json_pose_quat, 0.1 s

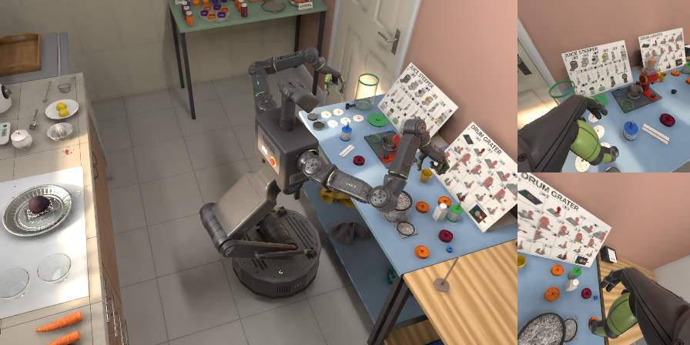R 413 -468 312, -5 -8 -100, 76 -65 2, 62, tips 15 8 124, 24 85 125, 6 85 125, -10 40 66, -21 39 59. L 442 227 240, -10 -48 -87, -98 22 -1, 61, tips 15 -9 125, 24 -85 126, 6 -85 125, -10 -40 66, -21 -39 59. Base. Camera -770 -1234 1569, 32 61 -72, 89 -46 0
{"right": {"position": [0.413, -0.468, 0.312], "rotation": [0.028, 0.909, 0.414, -0.041], "gripper": 0.062, "thumb": [0.015, 0.008, 0.124], "index": [0.024, 0.085, 0.125], "middle": [0.006, 0.085, 0.125], "ring": [-0.010, 0.040, 0.066], "little": [-0.021, 0.039, 0.059]}, "left": {"position": [0.442, 0.227, 0.240], "rotation": [0.195, 0.605, -0.755, 0.161], "gripper": 0.061, "thumb": [0.015, -0.009, 0.125], "index": [0.024, -0.085, 0.126], "middle": [0.006, -0.085, 0.125], "ring": [-0.010, -0.040, 0.066], "little": [-0.021, -0.039, 0.059]}, "base": [0.000, 0.000, 0.000]}

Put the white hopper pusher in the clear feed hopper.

{"right": {"position": [0.414, -0.468, 0.312], "rotation": [0.028, 0.909, 0.414, -0.042], "middle": [0.006, 0.086, 0.125], "little": [-0.022, 0.040, 0.059]}, "left": {"position": [0.442, 0.228, 0.240], "little": [-0.021, -0.040, 0.059]}, "base": [0.000, 0.000, -0.014]}
